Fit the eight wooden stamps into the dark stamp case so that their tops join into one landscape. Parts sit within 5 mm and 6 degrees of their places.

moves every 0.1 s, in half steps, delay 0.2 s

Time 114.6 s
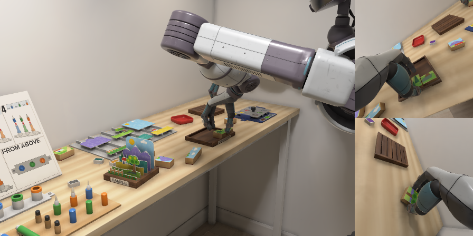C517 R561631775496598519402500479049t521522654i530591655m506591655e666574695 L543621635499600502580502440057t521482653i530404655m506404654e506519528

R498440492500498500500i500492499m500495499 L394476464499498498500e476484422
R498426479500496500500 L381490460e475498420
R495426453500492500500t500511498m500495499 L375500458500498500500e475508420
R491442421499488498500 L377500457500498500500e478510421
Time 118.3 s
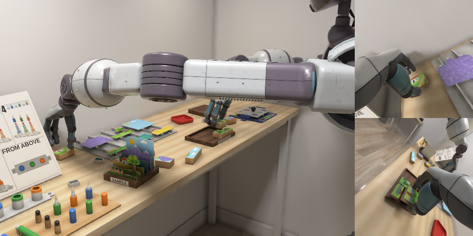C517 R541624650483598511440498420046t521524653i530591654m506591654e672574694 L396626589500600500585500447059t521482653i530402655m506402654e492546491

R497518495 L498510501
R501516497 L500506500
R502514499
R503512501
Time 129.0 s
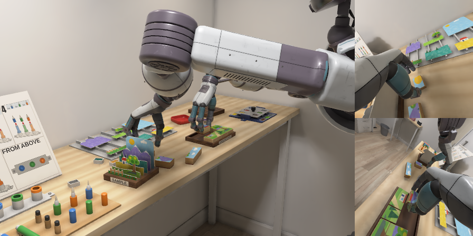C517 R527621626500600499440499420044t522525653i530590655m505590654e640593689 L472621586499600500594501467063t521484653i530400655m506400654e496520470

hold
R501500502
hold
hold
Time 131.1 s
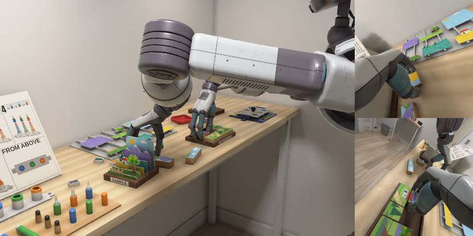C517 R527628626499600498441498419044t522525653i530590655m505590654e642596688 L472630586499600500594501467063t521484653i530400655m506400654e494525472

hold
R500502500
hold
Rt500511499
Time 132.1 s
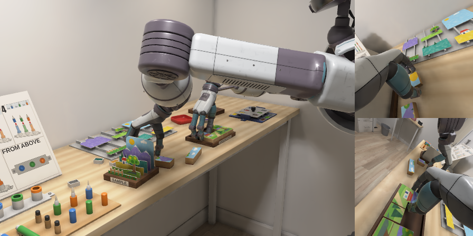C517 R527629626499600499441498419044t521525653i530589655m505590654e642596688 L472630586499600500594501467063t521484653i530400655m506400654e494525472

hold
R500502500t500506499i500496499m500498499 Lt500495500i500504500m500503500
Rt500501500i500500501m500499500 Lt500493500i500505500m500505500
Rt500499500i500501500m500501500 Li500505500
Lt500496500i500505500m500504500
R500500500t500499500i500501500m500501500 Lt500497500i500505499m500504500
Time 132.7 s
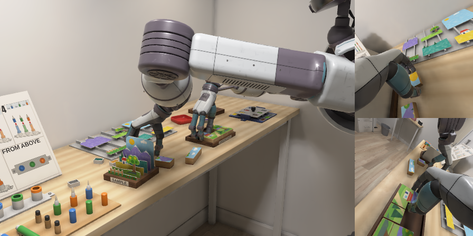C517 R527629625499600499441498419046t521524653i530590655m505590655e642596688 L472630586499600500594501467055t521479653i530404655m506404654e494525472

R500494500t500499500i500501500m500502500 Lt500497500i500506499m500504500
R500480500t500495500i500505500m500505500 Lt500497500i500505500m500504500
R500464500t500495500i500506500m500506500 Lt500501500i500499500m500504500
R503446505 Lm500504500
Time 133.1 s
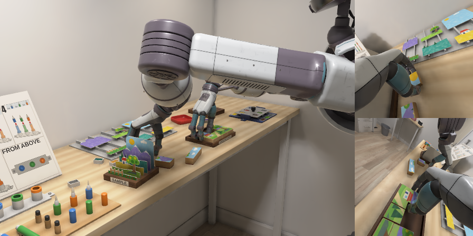C517 R527628625499600498441498419049t521522654i530592655m505592655e642596688 L472630586499600500594501467047t521476653i530410654m506409654e494525472

R509434516t500499500 L500498500t501496500i500502500m500499500
R518434542 L500484500t501490499i500506500m500500499
R531446570e544450519 L501464502t501486498i500508499m500502499
R541464594 L505440504500502500500t500489498
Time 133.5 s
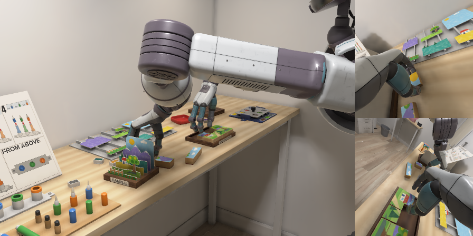C517 R528617627499600499441498419059t521518654i530597655m505597655e643591690 L472630586499600500594501467047t521477653i530410654m506410654e494525472

R547478604 L509428509500508500500t500488498i500509498m500505499e511456487
R550488609502500499500 L521436518499522498500e511460487
R548486610 L533448532499538498500e510468493
R547486611 L544472544499552498500t501488498e504484495
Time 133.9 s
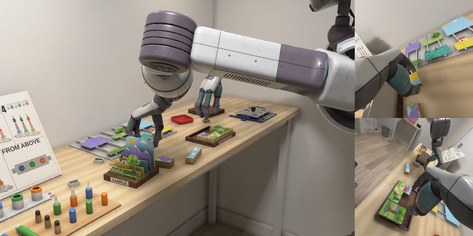C517 R536611646499600498441498419059t521518654i530597655m505597655e657580694 L473618587499600500593501463044t521475653i530411654m506410654e496517470

R547486611 L550490550500558500500e501494506
R548486610 L551500552502560499500e499498512
R548486610 L554502553502562499500e499500514
R546486607 L553500551501562497500e500496525
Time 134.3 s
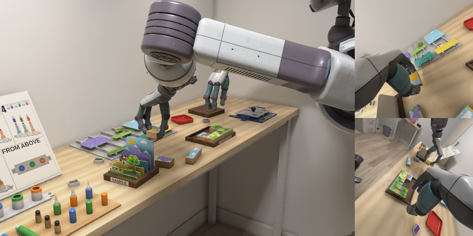C517 R546608668499600499441499419059t521518654i530597655m505597655e670570695 L482613596499600499574500433044t521475653i530411654m506410654e497515471

R543488597 L554502553499562498500e499496532
R533492573 L552500554502562499500e500494538
R521496548 L552500554502562499500e498504538
R507498521 L551500552501562497500
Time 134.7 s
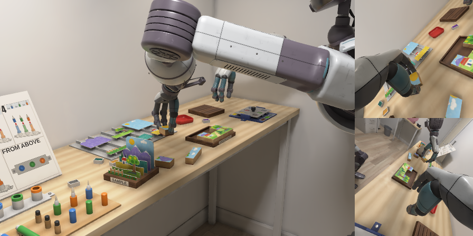C517 R555605689499600499441499419059t521518654i530597655m505597655e677562695 L493613606499600499540499408044t521475653i530411654m506410654e497514477

R501498506 L551500552501562497500
L554502553501560497500
L554502553501560497500
R500500500 L555502555499562498500e487586552
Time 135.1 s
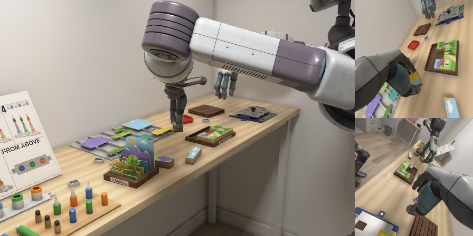C517 R557604693499600499441499419059t521518654i530597655m505597655e677562695 L503613617499600500498500400044t521475653i530411654m506410654e495521485

L553504551500562500500e493578558
L549508549502556499500e498568564
L542518541501548497500e502564558
L527526529500532500500
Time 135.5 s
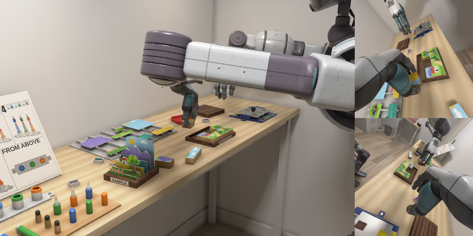C517 R557604693500600500441500419059t521518654i530597655m505597655e677562695 L514613627499600500458499409044t521475653i530411654m506410654e494536496

L515532515500518500500
L505530504
L502522499
hold
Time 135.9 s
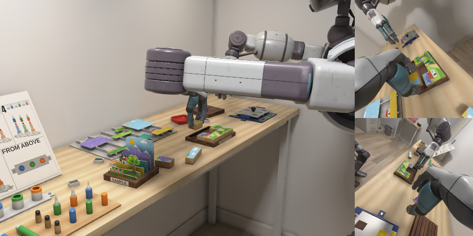C517 R557604693499600500441499419059t521518654i530597655m505597655e677562695 L519619632500600500440500420044t521475653i530411654m506410654e494545503

L500504500
hold
hold
hold
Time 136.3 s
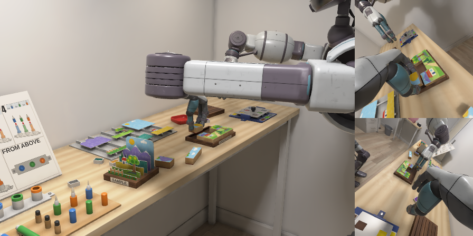C517 R557604693499600500441499419059t521518654i530597655m505597655e677562695 L519621632500600500440500420044t521475653i530411654m506410654e494545503

L500500504502498499500
L501502511
L503504510501498497500
L503508505
L500512500
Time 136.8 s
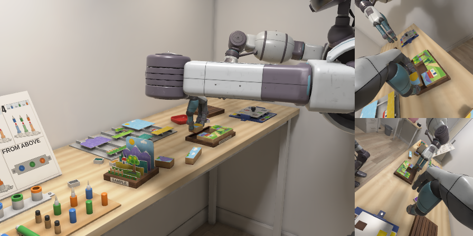C517 R557604693499600500441499419059t521518654i530597655m505597655e677562695 L520621634501600501441501419044t521475653i530411654m506410654e494546504

L499516498e500502500
L501516497
L502516499
L502518499
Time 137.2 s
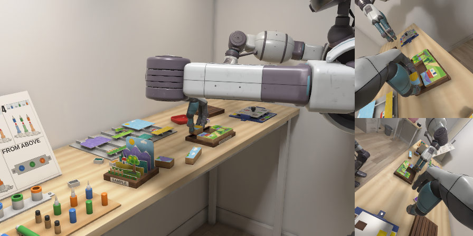C517 R557604693499600500441499419059t521518654i530597655m505597655e677562695 L520624633501600501441501419044t521475653i530411654m506410654e494547504

L500518500
L500514500
L497510499
L494506497
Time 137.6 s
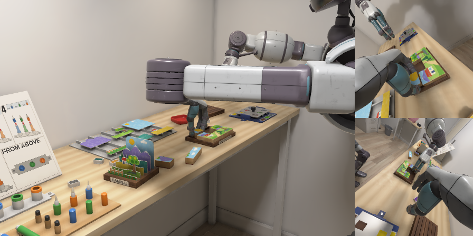C517 R557604693499600500441499419059t521518654i530597655m505597655e677562695 L520627633501600501441501419044t521475653i530411654m506410654e494550504

L489504497
L492504498
hold
L498504501
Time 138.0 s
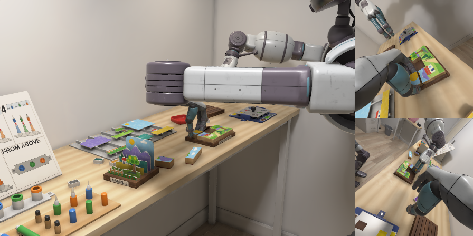C517 R557604693499600500441499419059t521518654i530597655m505597655e677562695 L519628633501600501441501419044t521475653i530411654m506410654e494551503

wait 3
Lt501494499i500504499m500502499
L498504501t500501500i500501500m500501500
L500502500i500499500m500499500
Lm500499500
L500500500t500501500i500499500m500498500
L500496500i500499500m500498500
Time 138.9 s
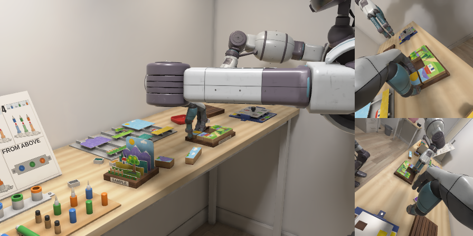C517 R557604693499600500441499419059t521518654i530597655m505597655e677562695 L518629633501600501441501419047t521477653i530409654m506409654e494551503

L500482500t500505500i500494500m500494500e500480500
L500464500i500494500e499474498
L500444496500504500500t500503500e499470494
L500436487500510500500e498476488
L497438470501524502500e497486477
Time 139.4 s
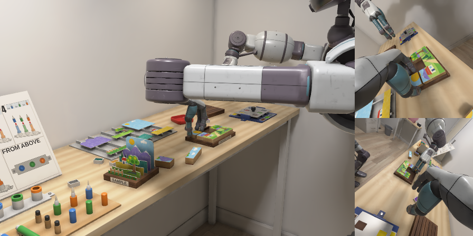C517 R557605693499600500441499419059t521518654i530597655m505597655e677562695 L518624633501600501441501419057t521481653i530404654m506403654e494547503

L497458449500538500500m500500501e496502475
L495478432500552500500e496516475
L495492423498560501500e497522477
L495500419498564501500e498522479
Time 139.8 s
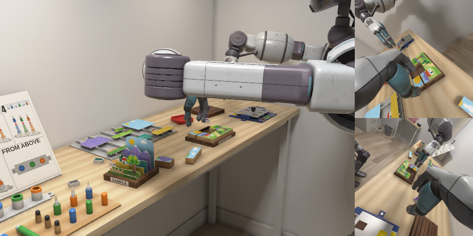C517 R557604693499600500441499419059t521518654i530597655m505597655e677562695 L518614626501600502427501432058t521481653i530403654m505403654e493546498

L496500418497564499500e499516485
L496500418497564499500e499508489
L496502418496564500500e499504489
L496504418496564500500e499502489
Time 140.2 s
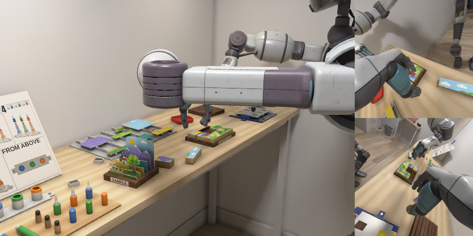C517 R557604693499600500441499419059t521518654i530597655m505597655e677562695 L517613609500600502405501469058t521481653i530403654m505403655e493549493

L496504420496562502500e499500489
L496510425498558501500e499500489
L497520436496550500500e500504491
L499530455496534500500e500510500
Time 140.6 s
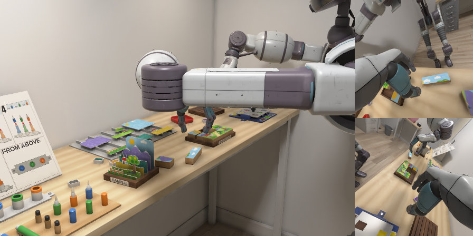C517 R557604693499600500441499419059t521518654i530597655m505597655e677562695 L516613594500600502401499511058t521481653i530403654m505403655e492550490

L499536478496520500500e501514502
L500532491e501514502
L499524498e501510502
L500514500500500500500
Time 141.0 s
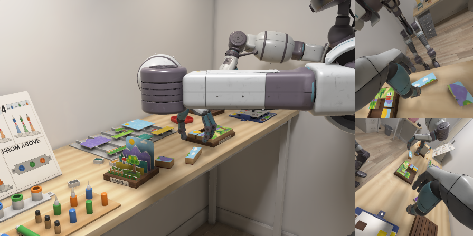C517 R557604693499600500441499419059t521518654i530597655m505597655e677562695 L516619586500600500405500532058t521481653i530403654m505403655e492552489

L500506500
hold
hold
hold
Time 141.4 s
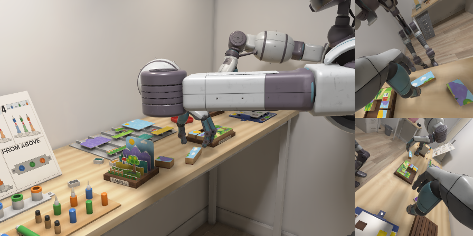C517 R557604693499600500441499419059t521518654i530597655m505597655e677562695 L516621585500600500405500532058t521481653i530403654m505403655e492553489

L500510500t500496500i500503500m500504500
L500522500t500495500i500505500m500506500
L502534499t500495500
L500538500t500499500i499500500m500501500
L500534500t500496500i500502500m500502500e501512502
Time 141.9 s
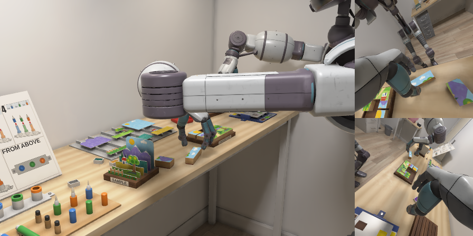C517 R557604693499600500441499419059t521518654i530597655m505597655e677562695 L516625585500600500405500532049t521477653i530407654m506408655e493555490

L500526500t500499500i500501500m500501500
L500512500i500501500
Lt500499500i500501500
Lt500499500
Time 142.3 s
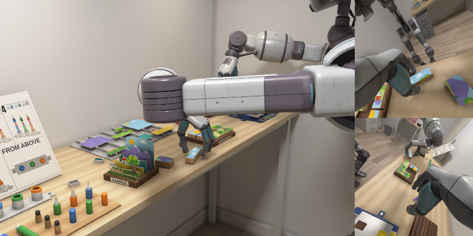C517 R557604693499600500441499419059t521518654i530597655m505597655e677562695 L516630585500600500405500532046t521475653i530408654m506409655e493558490

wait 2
Lt500497500i500503500m500504500
Lt500495500i500504500m500506500
Li500504500m500506500
Lt500496500i500504500m500506500
Lt500496500i500504500m500506500
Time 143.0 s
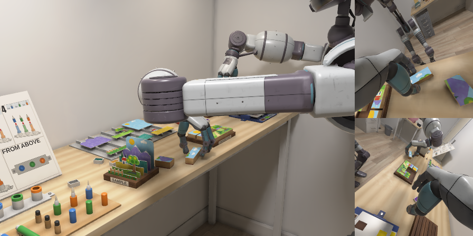C517 R557604693499600500441499419059t521518654i530597655m505597655e677562695 L516630585500600500405500532038t521471653i530412654m506414655e493558490

Lt500496500i500504500m500506500
Lt500495500i500504500m500506500
Lt500501500i500504500m500500499
Lt500501500i500504500
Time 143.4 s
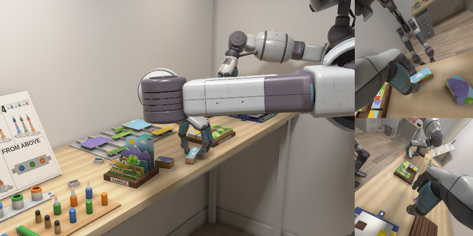C517 R557604693499600500441499419059t521518654i530597655m505597655e677562695 L516630585500600500405500532029t522468654i530417654m506420655e493558490

Lt500497499i500499500m500503499
Lt500491498i500502499m500505499
Lt501487497i500504498m500505499
Lt501486497i500507498m501506498
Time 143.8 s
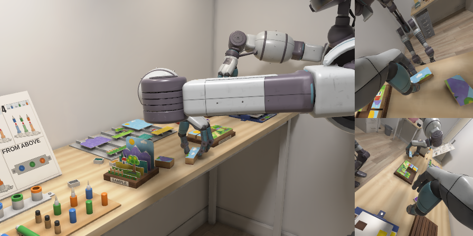C517 R557604693499600500441499419059t521518654i530597655m505597655e677562695 L516630585500600500405500532028t522468653i530419655m505421655e493558490

hold
L500492500
L500476500m500506498
L501452502
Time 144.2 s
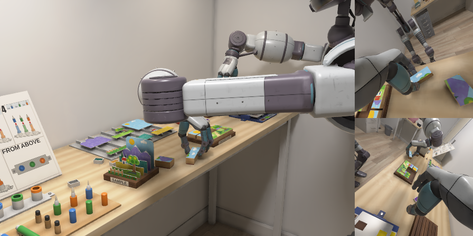C517 R557604693499600500441499419059t521518654i530597655m505597655e677562695 L516630585500600500405500532026t522466653i530419654m506421655e493558490

L502432504500496500500e498464496
L503428514500484500500e498460492
L504438525500468500500e498468492
L508462536500454500500e499484489
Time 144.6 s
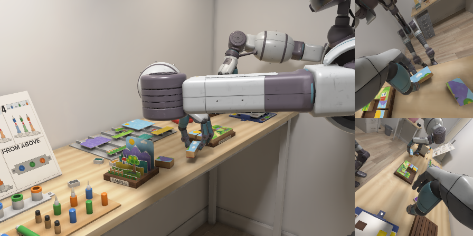C517 R557604693499600500441499419059t521518654i530597655m505597655e677562695 L516620586500600500405500530026t522466653i530419654m506421655e492551489

L508480544500444500500e500492487
L510494547500438500500e499498482
L510500547502436499500e498500480
L511502549502434499500e498498480
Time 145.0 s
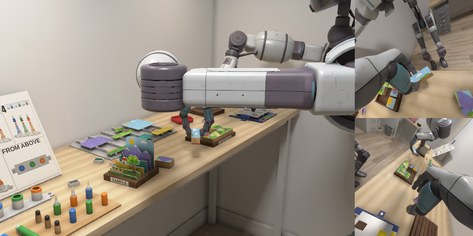C517 R557604693499600500441499419059t521518654i530597655m505597655e677562695 L517613593499600500400499498026t522466653i530419654m506421655e492549487

L511500549502434499500e499492478
L509500550502436499500e500484479
L510500547503436501500e500476484
L510502547503436501500e501470488
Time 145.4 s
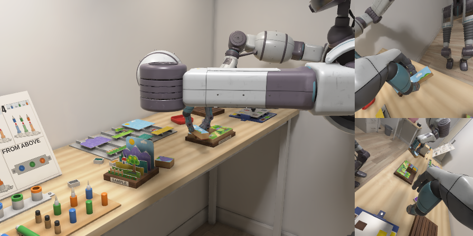C517 R557604693499600500441499419059t521518654i530597655m505597655e677562695 L519613603500600499411499455026t522466653i530419654m506421655e492547485

L511502549503436501500e501464493
L509500550503436501500e503450505
L511500549503436501500e507432517
L511498546503438501500e511420524
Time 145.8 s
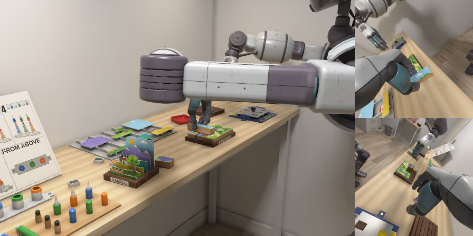C517 R557605693499600500441499419059t521518654i530597655m505597655e677562695 L521613613500600499439499421026t522466653i530419654m506421655e492539485

L510500544503440501500e516412539
L509502543503444501500e521410548
L509500543503446501500e518438545
L508500541501446502500e505500538
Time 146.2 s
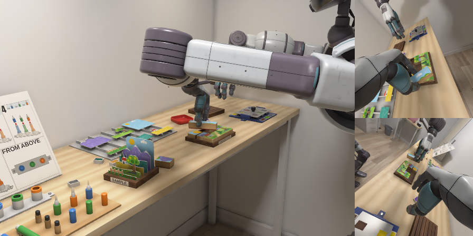C517 R557604693499600500441499419059t521518654i530597655m505597655e677562695 L523613622501600499476499403026t522466653i530419654m506421655e495523492

L509502543501442502500e495540532
L507502546501438502500e499540548
L507500551502436504500e506520562
L511502551502436504500e514510577
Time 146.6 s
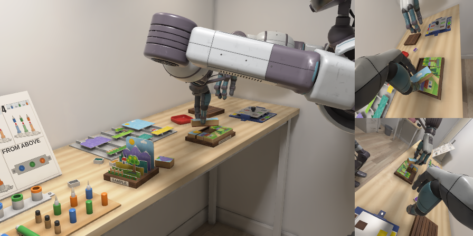C517 R557604693499600500441499419059t521518654i530597655m505597655e677562695 L525613630501600499515499401026t522466653i530419654m506421655e496525500

L512498552502436504500e521500584
L511502549499436503500e525502593
L507504546499440503500t499488498m500507498e529504591
L508516541499448503500e530508584
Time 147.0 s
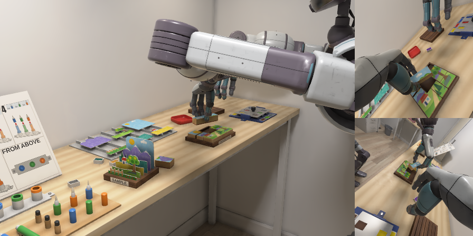C517 R557605693500600500441499419059t521518654i530597655m505597655e677562695 L527613640501600500555500417026t522466653i530419654m506421655e500526516

L506528528501462502500e523514563
L502530517499478503500
L500530504
L501522502
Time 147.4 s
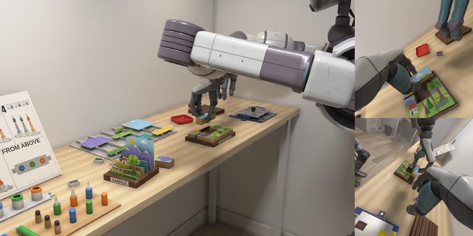C517 R557605693499600500441499419059t521518654i530597655m505597655e677562695 L529616647501600501579500439026t522467654i530420654m505421655e504529529

L500514500
L500506500
hold
hold
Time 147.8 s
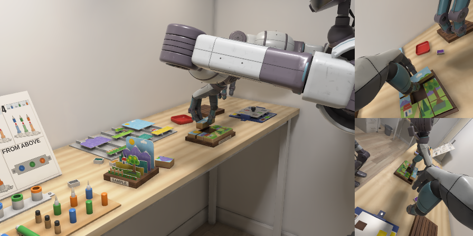C517 R557604693499600500441499419059t521518654i530597655m505597655e677562695 L529621648500600500580500440026t522467654i530420654m505421655e504531530

hold
L496500502501506502500
L495504503502510504500
L495506503501510502500
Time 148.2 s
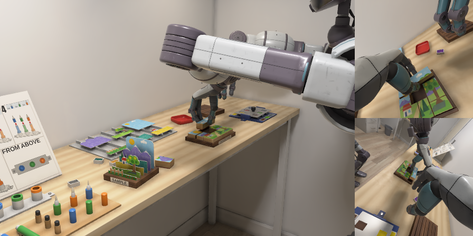C517 R557604693499600500441499419059t521518654i530597655m505597655e677562695 L529621648500600500579500439026t522467654i530420654m505421655e504531530

L498508501
L500510500
L502514499
L501516497
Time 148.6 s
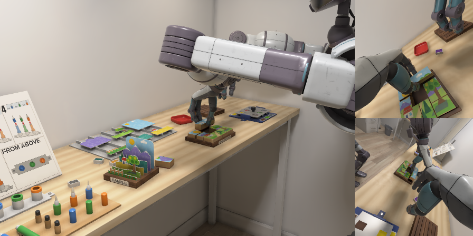C517 R557604693499600500441499419059t521518654i530597655m505597655e677562695 L528622648499600500576501436026t522467654i530420654m505421655e504532529

L502518495
L502520495e499504498
L501518497t500487497i500505499m501507497
L498514501
